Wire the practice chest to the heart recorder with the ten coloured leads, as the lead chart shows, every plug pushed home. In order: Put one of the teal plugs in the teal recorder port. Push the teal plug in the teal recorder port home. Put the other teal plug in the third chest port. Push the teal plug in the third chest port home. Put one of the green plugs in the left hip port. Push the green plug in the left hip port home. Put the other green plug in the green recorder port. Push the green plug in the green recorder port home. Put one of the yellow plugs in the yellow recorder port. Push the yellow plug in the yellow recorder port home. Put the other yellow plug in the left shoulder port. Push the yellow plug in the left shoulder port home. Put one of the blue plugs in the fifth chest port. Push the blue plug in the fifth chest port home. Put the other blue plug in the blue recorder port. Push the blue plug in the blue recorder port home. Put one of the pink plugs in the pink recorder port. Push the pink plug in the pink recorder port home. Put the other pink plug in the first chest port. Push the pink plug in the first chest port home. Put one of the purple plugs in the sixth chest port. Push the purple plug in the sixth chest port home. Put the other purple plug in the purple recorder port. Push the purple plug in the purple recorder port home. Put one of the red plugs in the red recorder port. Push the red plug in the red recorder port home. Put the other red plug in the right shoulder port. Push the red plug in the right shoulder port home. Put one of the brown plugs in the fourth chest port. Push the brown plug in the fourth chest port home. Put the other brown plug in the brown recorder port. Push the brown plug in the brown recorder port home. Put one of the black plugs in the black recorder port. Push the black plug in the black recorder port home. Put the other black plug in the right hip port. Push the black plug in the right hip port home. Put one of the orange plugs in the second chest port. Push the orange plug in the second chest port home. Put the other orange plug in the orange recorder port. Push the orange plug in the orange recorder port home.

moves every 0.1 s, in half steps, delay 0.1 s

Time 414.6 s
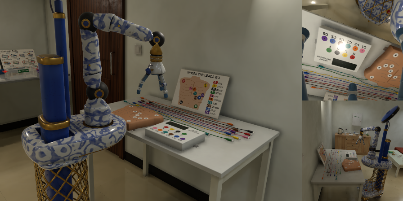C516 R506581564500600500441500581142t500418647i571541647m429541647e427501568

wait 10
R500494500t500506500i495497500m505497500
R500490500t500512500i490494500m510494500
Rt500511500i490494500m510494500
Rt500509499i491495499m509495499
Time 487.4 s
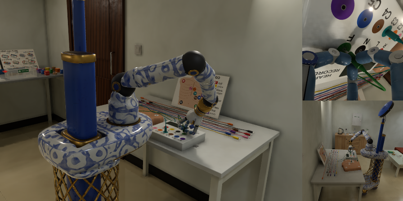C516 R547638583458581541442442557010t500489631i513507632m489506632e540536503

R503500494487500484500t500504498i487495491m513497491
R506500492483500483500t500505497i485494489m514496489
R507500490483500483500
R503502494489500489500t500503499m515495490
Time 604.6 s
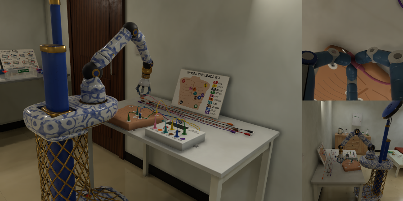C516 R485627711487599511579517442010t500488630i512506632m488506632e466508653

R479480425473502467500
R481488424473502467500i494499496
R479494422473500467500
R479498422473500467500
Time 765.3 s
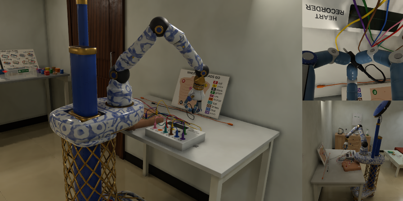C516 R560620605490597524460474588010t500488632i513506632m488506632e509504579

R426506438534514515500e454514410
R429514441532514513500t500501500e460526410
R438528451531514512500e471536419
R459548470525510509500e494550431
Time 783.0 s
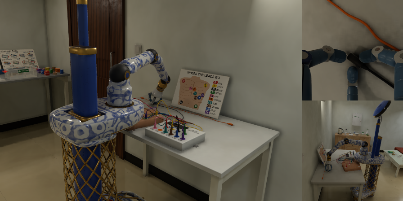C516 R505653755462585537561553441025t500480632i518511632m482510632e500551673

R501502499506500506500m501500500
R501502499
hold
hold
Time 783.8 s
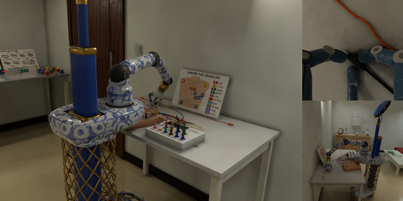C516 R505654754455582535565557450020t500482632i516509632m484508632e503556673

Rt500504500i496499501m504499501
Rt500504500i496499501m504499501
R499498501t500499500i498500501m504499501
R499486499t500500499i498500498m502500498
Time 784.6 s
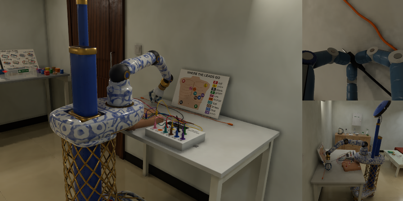C516 R505649754454582534566557452011t500487631i512506632m488506632e503551672

R497400494i494498497m505498497
R497408494
R496426496
R497444497m506499496
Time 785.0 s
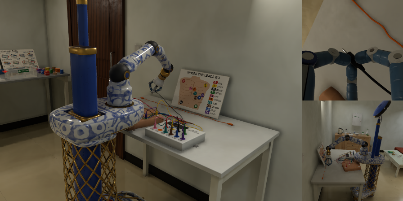C516 R504627753454582534566557452010t500488630i512506632m487505632e500536668

R499468499
Ri494499496
Rt500500501
hold
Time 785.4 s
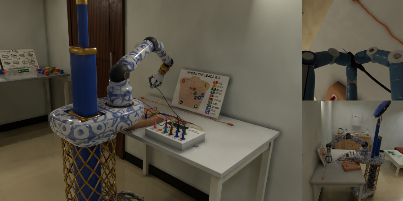C516 R504619752454582534566557452010t500488630i512505632m487505632e499531667

hold
hold
hold
B499500500
B493500500
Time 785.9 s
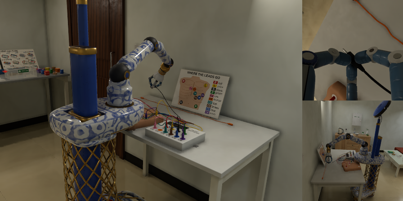C516 R504619752454582534566557452010t500489631i512506632m487505632e499531667

B483499500
B471497500
Rm507500496 B460496501
B451495501
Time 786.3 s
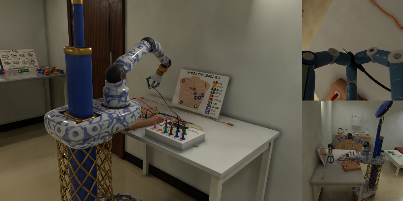C516 R498620745453582534566557452010t500489631i512506632m487505632e494532661

Ri494500496 B445494500
Rm506499496 B439494500
Ri493500496 B436494501
Ri493499496 B435494501
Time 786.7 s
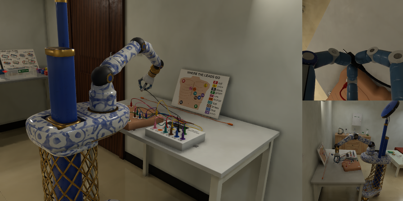C516 R485620729453582534566558452010t500489631i512506632m488506632e480532643

Rt500499501 B436494501
B440494500
B447495500
B455496501
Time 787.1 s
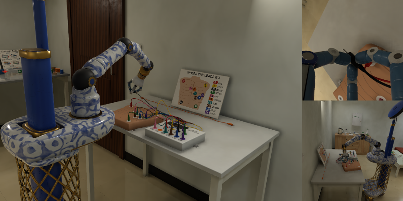C516 R465619705454582534566557452010t500488631i512506632m488506632e462531622

B464496501
B475497500
B487499500
hold
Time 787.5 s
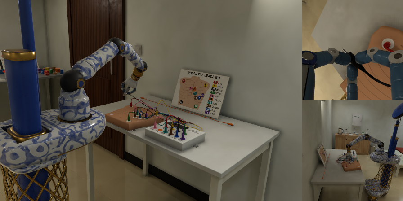C516 R456619694454582534566557452010t500488631i512506632m488506632e452531609

hold
hold
hold
hold
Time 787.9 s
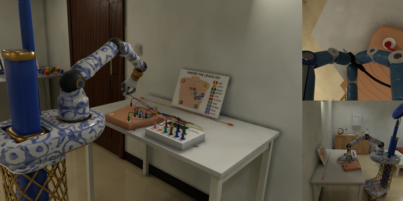C516 R456619694453582534566557452010t500488631i512506632m488506632e451531608

hold
R490498481492500489500
R481498463482500476500
R474496453477500467500
R474496450474502464500
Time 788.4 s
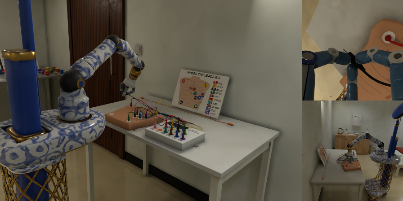C516 R454620690460587528571549449010t500488631i512506632m488506632e447526608

R473496449472502463500i493499496
R473496446471500461500
R471496447471500461500
R471498447471500461500
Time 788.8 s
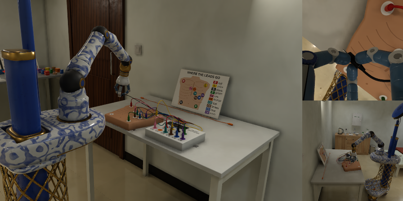C516 R449620678485598511579518442011t500488631i512506632m488506632e429516608

R471498447471502461500
R471498447471502461500
R473504449471500461500
R474512453471500461500
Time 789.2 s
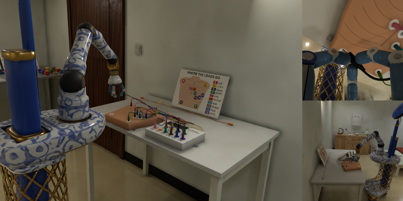C516 R444619666513599491579484441010t500488632i512506632m488506632e411513608

R477524459471502461500
R479538467472502463500
R486550477476500470500
R490554484483500477500
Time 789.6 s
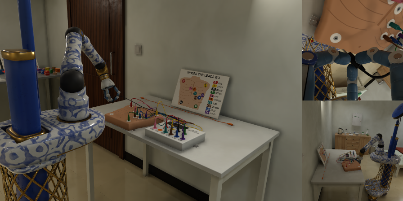C516 R440624656538588471570452447010t500488632i512506632m488506632e395521612

R494548491490500487500
R497538497
R500522497
hold
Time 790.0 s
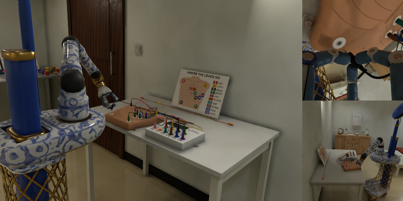C516 R439634654547581464564441451011t500488632i512506632m488506632e390532617

hold
hold
R501506501
R503512500
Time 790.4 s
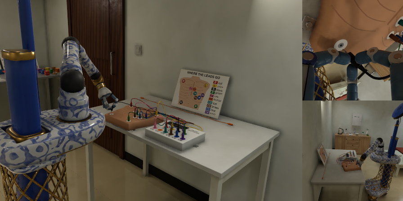C516 R439635654547581464564441451011t500488632i512506632m488506632e390532617

R501514499
R500510497
R502508493
R503506492
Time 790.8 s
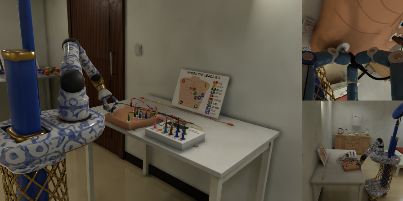C516 R440638654547581464564441451011t500488632i512506632m488506632e390534618

R501504496
R500504497
hold
hold
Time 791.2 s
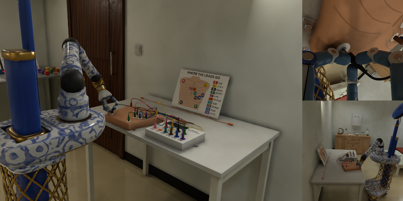C516 R440639653547581464564441451011t500488631i511507632m487507632e390534618

hold
hold
hold
R500500500501500501500
R497500503506500509500t500503499i491496493m510496494
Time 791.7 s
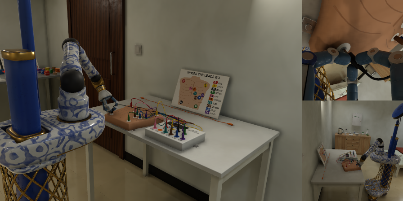C516 R440639653547581464564441451011t500487631i511508632m487507632e390534618

R494500506512500516500t500506497i488494490m513495491
R493500507517500520500t500507495i489493491m512494491
R493500507514500520500t500505497
R496504504510500513500t500503498m512495491
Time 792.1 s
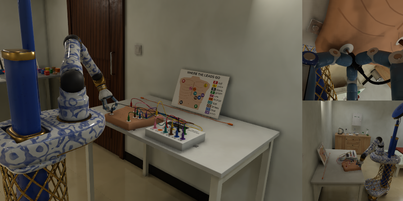C516 R439639654539588471570452447008t500491629i511507632m488506632e393528616

R499508501t500502499i488494491m513495491
R499510501
R500510500i487495491
hold
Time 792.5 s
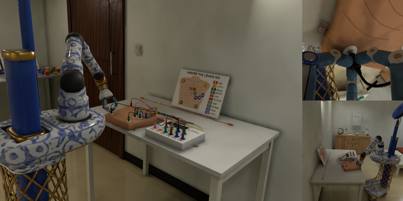C516 R438640654534591475572458445007t500491629i512506631m488505631e396526616

Rt500502500
Rm513496491
Rt500501500
Ri487496491
R501502499
R503502497i486496491m514496491
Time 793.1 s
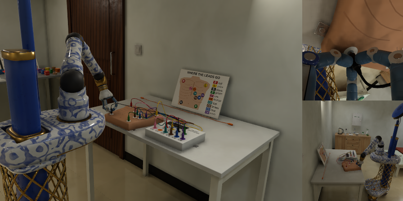C516 R438641655534591475572458445007t500492629i512506631m488506631e396526616

hold
R501504499
R501506499t500501501
hold
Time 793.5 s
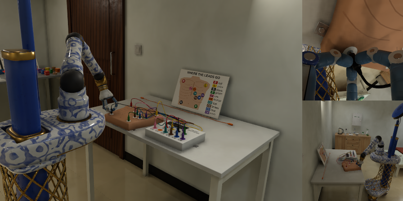C516 R438641654533591475572458445007t500491629i512506631m488505631e396526616

R501506499i486497491
Rm514496490
hold
hold
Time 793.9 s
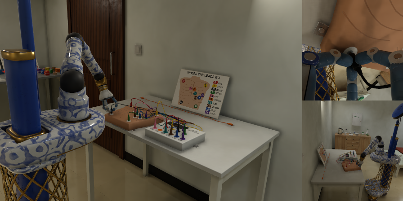C516 R438641654533591475572458445008t500491630i512507631m488506631e396526616

R500502500t500506497i480493485m520493485
R500500500t500506496i482493486m517493486
R501500499t500502499i493497496m507498496
Rt500499500i501500500m499500500
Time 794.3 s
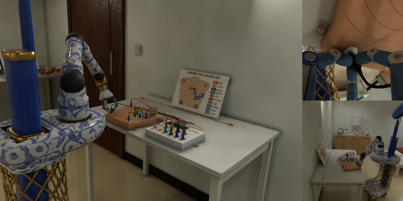C516 R438641654533591475572458445008t500491630i512507631m488506631e396526616

Rt500498500i501501500m499501500
Rt500497500i502502500m498501500
Rt500497500i502502500m498502500
Rt500497500i502502500m498502500
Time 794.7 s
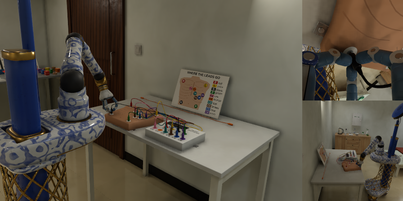C516 R438641654534591475572458445011t500489630i513507632m487506632e396526616

Rm499501500
Rt500499500
R500498500t500498501
R500498500500500503500t500497502i500500501m500501501
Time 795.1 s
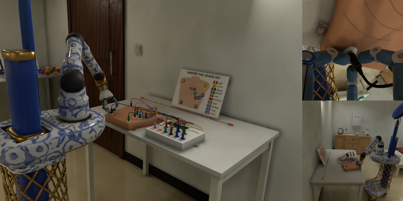C516 R438641654534591475572458445016t500487630i515509632m485508632e396526616

R501498499510500513500t500497502
R504498496518500524500
R506496494524500530500t500498501
R504498496524500533500
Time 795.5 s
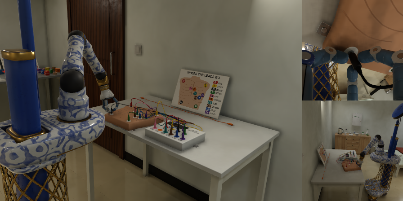C516 R438641654525595481575468442018t500484632i515509633m485508632e401522614

R504498496524500533500
R506498497522500529500
R503496497515500519500
hold
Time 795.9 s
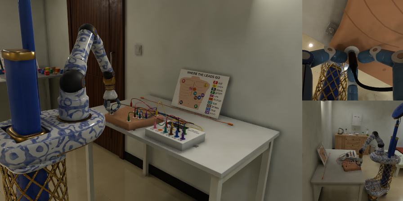C516 R438640654503600498579496439019t500482633i515509633m485509632e417514609

R500500500
Rt500503500i498499500m502499500
Rt500505500i496497500m504498500
Rt500505500i496497500
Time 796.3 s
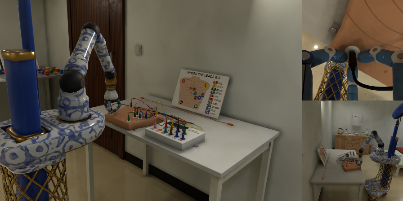C516 R438640654500600501580500439018t500483633i515509633m485508632e420513607

Rt500505500i496497500m504498500
Rt500499500i499500500m504497500
Ri500500499m504497500
Rt500501499i499499499m500500499
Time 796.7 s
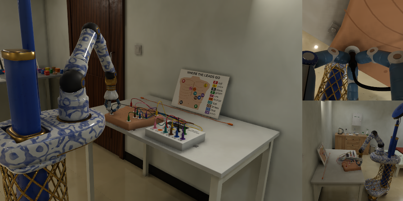C516 R438640654500600501580500439010t500487633i512507633m489506633e420513607

Rt500509495i490494493m507496494
Rt500514491i484490487m513493488
Rt500513491i483490486m515492487
Ri484490487m514492488
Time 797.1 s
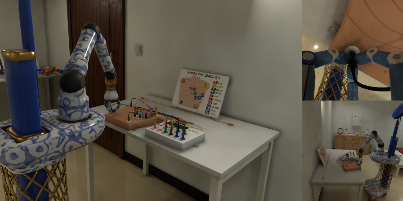C516 R438640654500600501580500439007t500488632i511507632m491505632e420513608

hold
hold
R500504500
R500508500
R499512499t500513491i483489486m515491488
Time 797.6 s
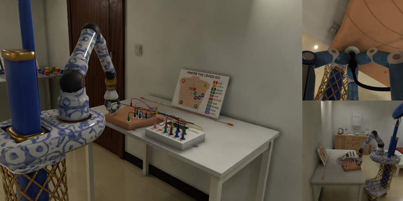C516 R438640654500600501580500439007t500488632i511507632m492505631e420513608

R500516497t500515489i481488483m517490485
R500520497t500516488i479487481m519489483
R501522499t500517488i479486480m519488482
Rt500517487
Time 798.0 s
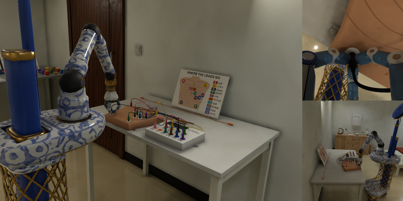C516 R438642654500600501580500439007t500488632i511507632m491505631e420514608

Ri478487480m520488481
R501514499
Rt500513491i483490486m516491487
R501510499t500505497i493496496m506496496
R501506499t500499500i500500501m500500501
Rt500499500i501501500m499501500
Rt500498500i502501500m498501500
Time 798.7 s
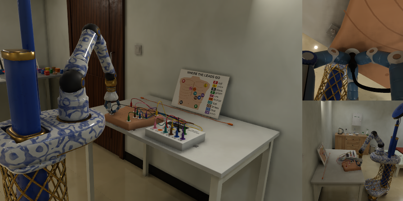C516 R438642654500600501580500439008t500487632i511507632m491505631e420514608

R500502500t500498500i502501500m498501500
Rt500494500i505503500m493504500
Rt500494500m494504501
Rt500496500i504502500m495503501
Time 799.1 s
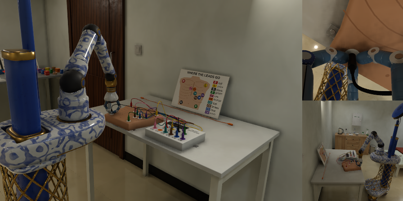C516 R438643654500600500579500439014t500484632i513508632m489507631e420514609

R500496500m497501501
R500480500
R499462499
R500444497
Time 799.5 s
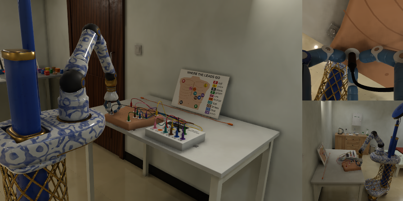C516 R438641654500600501580500439024t500479632i517510632m483510632e420513608

R500432500
R500432500
R500438500
R500452500
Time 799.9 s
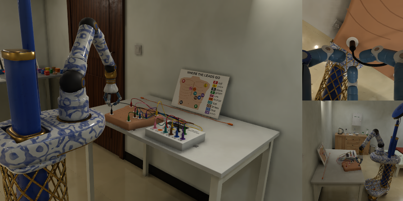C516 R438628654500600501580501439024t500479632i517510632m483510632e418506601

R500464500
R500482500
R500494500
hold
